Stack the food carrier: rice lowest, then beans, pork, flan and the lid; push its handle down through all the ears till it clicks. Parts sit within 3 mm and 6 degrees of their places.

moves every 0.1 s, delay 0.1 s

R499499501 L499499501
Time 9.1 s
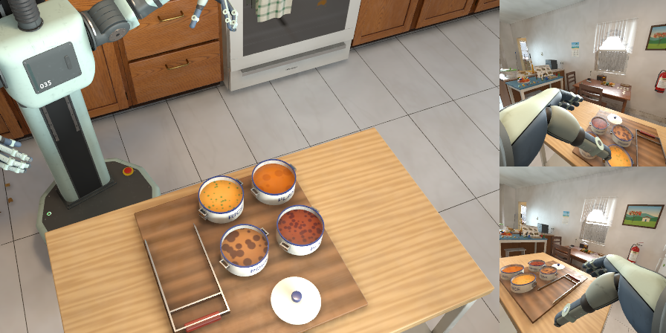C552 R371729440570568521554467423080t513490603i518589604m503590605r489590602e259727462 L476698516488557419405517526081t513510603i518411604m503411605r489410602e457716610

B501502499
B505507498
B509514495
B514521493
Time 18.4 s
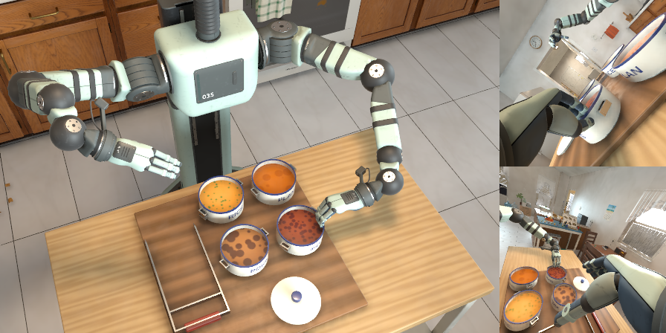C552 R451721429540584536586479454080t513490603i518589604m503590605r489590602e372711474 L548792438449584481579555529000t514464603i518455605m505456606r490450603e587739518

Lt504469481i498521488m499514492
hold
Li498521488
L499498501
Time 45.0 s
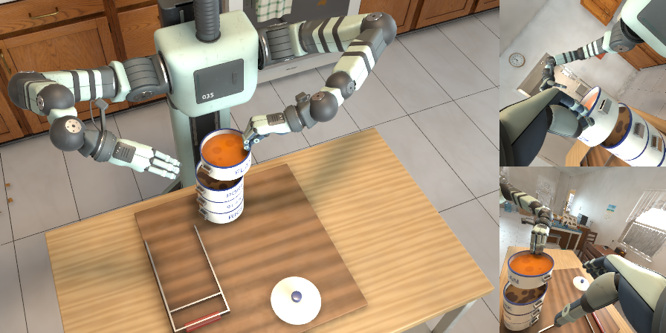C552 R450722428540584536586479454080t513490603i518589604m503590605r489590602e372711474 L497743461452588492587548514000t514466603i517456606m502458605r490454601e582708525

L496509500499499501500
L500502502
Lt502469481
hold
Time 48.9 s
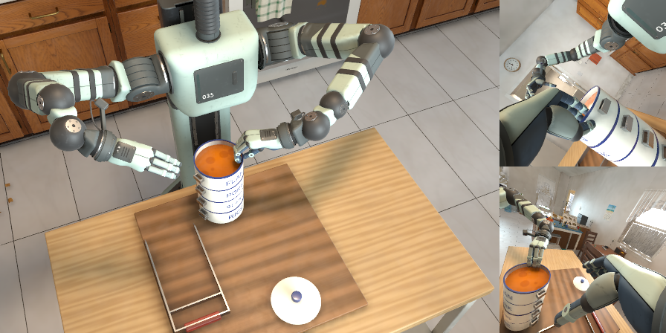C552 R450721428540584536586479454080t513490603i518589604m503590605r489590602e372711474 L496753461450586495586551506013t514474603i517448605m502449605r489446601e581713520

Lt499501501m501498500r500499500
Lt500497501r500501500
Li500501500
hold
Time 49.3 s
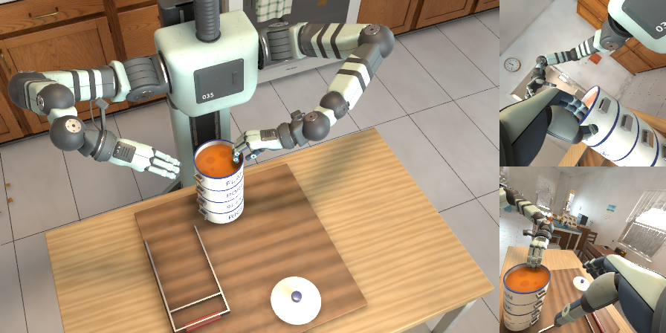C552 R450721428540584536586479454080t513490603i518589604m503590605r489590602e372711474 L496753461449586495586551506020t513477605i517445605m503445605r489444602e581713520

hold
hold
L500486502t500504499i500497500m500497500r500497500
L501475500500499500500t500507499i500493500m500493500r500494500
L505478491503493501500t500510500i500490500m500490500r501491500
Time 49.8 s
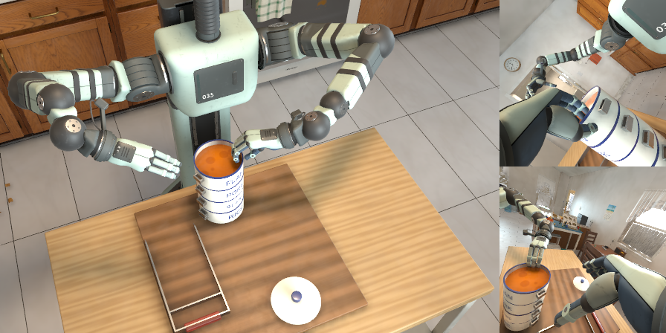C552 R451721428540584536586479454080t513490603i518589604m503590605r489590602e372711474 L496750461449586495586551506021t513478604i517444605m503444605r489443602e581711521

L509489482506487502500t500511500i500489500m500489500r501490500
L512500477507484502500t500510500i500490500m500491500r500490500e502507497
L513508475508484502500m500494500
L512512475508483502500r500497500
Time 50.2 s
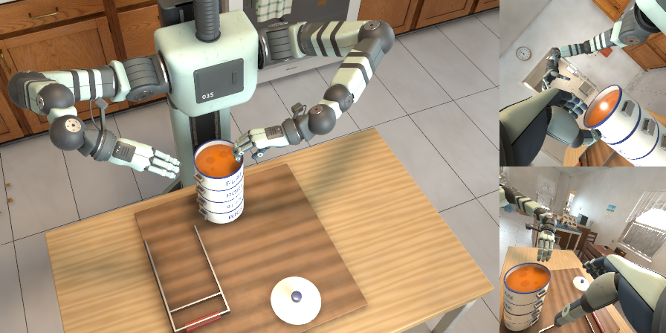C552 R450721428540584536586479454080t513490603i518589604m503590605r489590602e372711474 L500747452449586493582551527046t513490604i517431605m503431605r490431602e581712520

L512513476508483501500
L512513477507483501500
L512513476507483501500
L512513475508483502500
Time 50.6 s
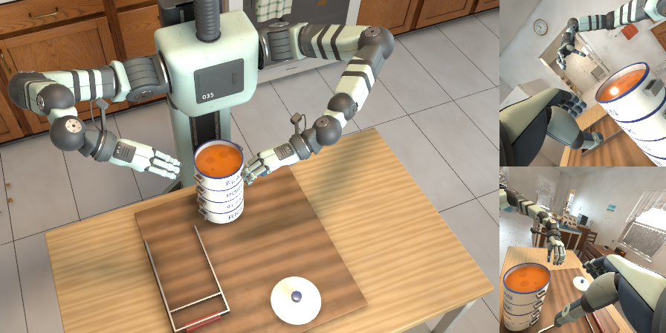C552 R450721428540584536586479454080t513490603i518589604m503590605r489590602e372711474 L505752441449585491571548552050t513492604i517429605m503429605r490429602e581714518

L512513475508483502500
L511513476507483502500
L511513476507483501500
L512513476508483501500
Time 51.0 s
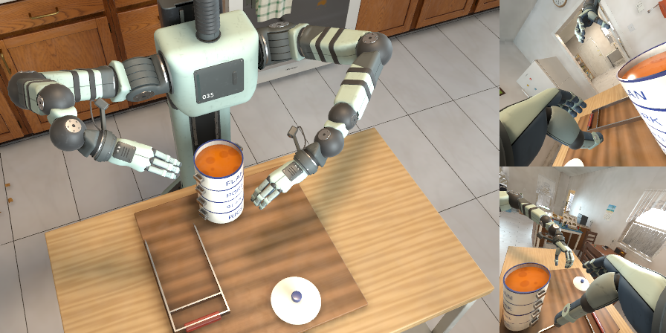C552 R450721428540584536586479454080t513490603i518589604m503590605r489590602e372711474 L509758429449585488553542573050t513492604i517429605m503429605r490429602e579716514

L512512476508483502500
L512512475508483502500
L512513475507483501500e490507485
L511512476507483501500
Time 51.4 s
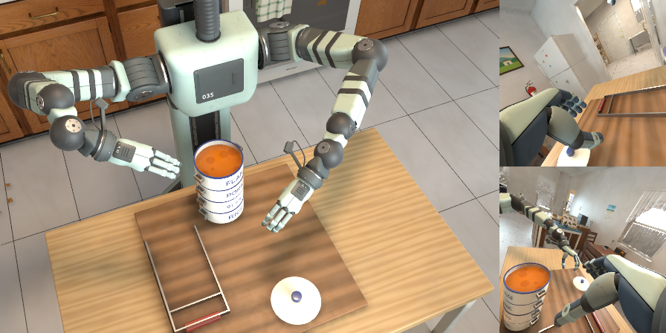C552 R450721428540584536586479454080t513490603i518589604m503590605r489590602e372711474 L514764418450586486532532589050t513492604i517429605m503429605r490429602e575718508

L511512476508483502500
L511512476507483502500
L511513476507483501500
L512512476508483501500
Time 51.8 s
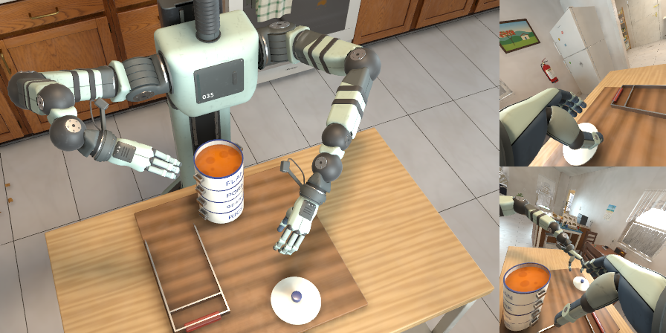C552 R450721428540584536586479454080t513490603i518589604m503590605r489590602e372711474 L519770406452586484508522597050t513492604i517429605m503429605r490429602e569720502

L512512476508483502500
L511513476507483502500
L511513476507483501500
L510514478507484501500
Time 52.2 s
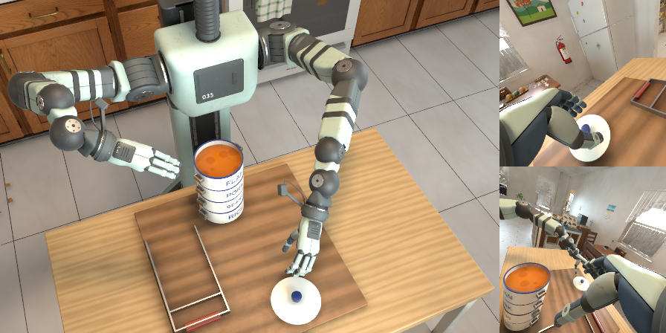C552 R450721428540584536586479454080t513490603i518589604m503590605r489590602e372711474 L524776395454587483482510598050t513492604i517429605m503429605r490429602e558723494

L509516480506486501500
L507518486504489501500
L505517492503493500500
L503510498
